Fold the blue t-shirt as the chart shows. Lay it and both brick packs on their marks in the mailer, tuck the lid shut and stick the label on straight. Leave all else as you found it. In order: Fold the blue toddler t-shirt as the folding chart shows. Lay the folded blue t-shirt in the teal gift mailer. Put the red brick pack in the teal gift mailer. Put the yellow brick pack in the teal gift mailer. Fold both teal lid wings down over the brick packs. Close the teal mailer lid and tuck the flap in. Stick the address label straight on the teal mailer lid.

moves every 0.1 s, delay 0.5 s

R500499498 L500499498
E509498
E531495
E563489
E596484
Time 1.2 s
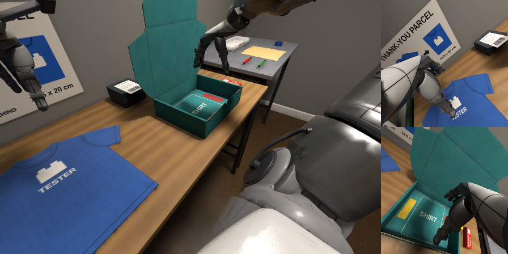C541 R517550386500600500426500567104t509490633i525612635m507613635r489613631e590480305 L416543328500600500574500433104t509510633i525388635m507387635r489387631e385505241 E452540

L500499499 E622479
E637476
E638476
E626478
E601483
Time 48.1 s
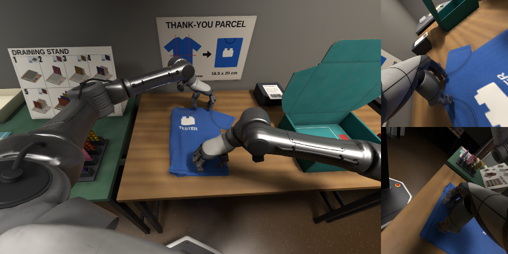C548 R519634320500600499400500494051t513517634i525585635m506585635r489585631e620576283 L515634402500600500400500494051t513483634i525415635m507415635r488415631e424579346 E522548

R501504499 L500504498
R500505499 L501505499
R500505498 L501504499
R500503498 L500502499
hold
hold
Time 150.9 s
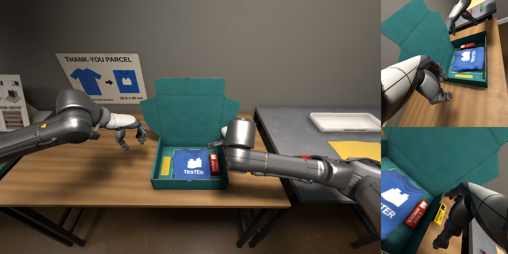C542 R540627357513599503498497600104t508483629i525618633m506619632r488620627e618594299 L447612351500600500423500436037t514476634i525422635m507422635r488422632e359571280 E500542

hold
hold
hold
hold
hold
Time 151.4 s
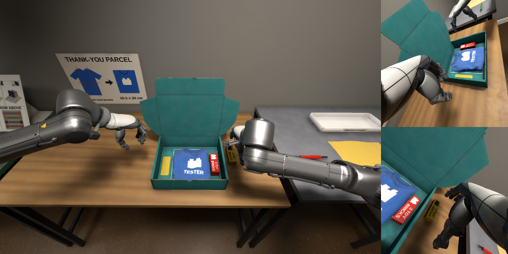C542 R548627357509600504500496600104t508483629i525619631m506620631r488620627e624592294 L447612351500600500423500436037t514476634i525422635m507422635r488422632e359571280 E500542

hold
R504501499500500501500
R509503499500500502500
R514504499501500502500
R519506500501500503500
R522509501501500503500
R523511501501500503500
R521512502501500503500
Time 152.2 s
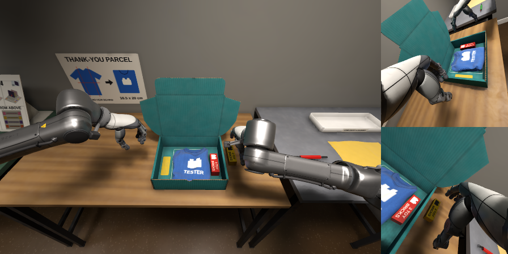C542 R549628357508600504500496600104t508483629i525620631m506620631r488620627e626592292 L447612351500600500423500436037t514476634i525422635m507422635r488422632e359571280 E500542

R519512504501500503500
R515512504
R511513504500500501500
R506513505500500501500
R503514505
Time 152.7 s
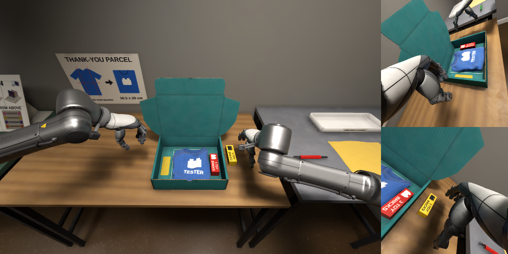C542 R560633358503600505500495600104t508483629i525620631m506620631r488620627e634591282 L447612351500600500423500436037t514476634i525422635m507422635r488422632e359571281 E500542

R501515506e495506502
R500516508e494507503
R500517510e492510504
R500517511e492510504
R500516511e492509504
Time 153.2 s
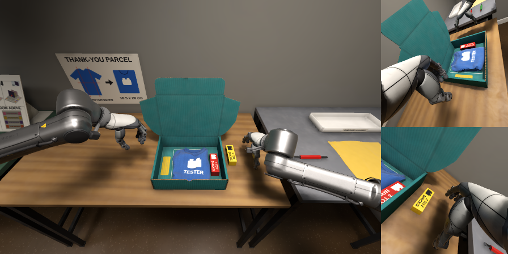C542 R565641361500600505500495600104t508483629i525620631m506620631r488620627e635593278 L447612351500600500423500436037t514476634i525422635m507422635r488422632e359571281 E500542

R499514510e493508504
R500510507
R500506504
R500503502
hold
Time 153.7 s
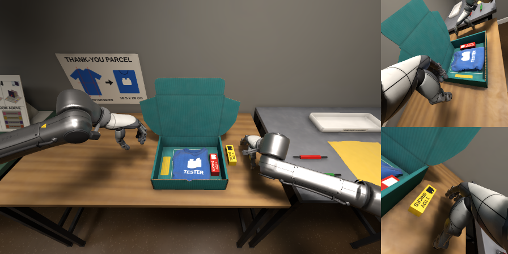C542 R565651367500600505500495600104t508483629i525620631m506620631r488620627e632597279 L447612351500600500423500436037t514476634i525422635m507422635r488422632e359571280 E500542

hold
R492499499
R484499499m500499500
R481500499
R481500499
